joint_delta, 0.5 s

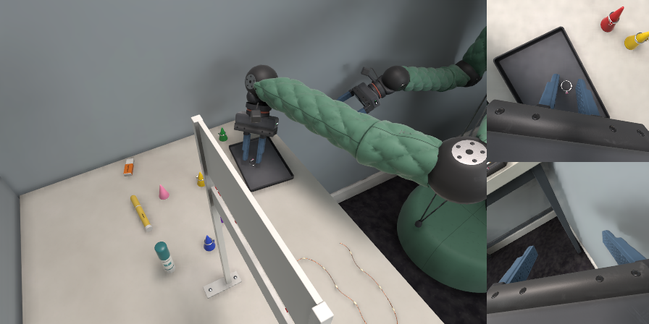R joints 4 16 -40 120 -5 -53 -150, 638 58 740, 78 41 -48, 41 -91 -12, 110. L joints 65 46 -73 85 -132 102 119, 874 440 832, 4 48 -88, 100 -9 -1, 29. Torso joints 666. Camera 690 1092 1506, 22 -67 -71, -97 -25 -5

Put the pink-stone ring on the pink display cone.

L494498498495496490498500
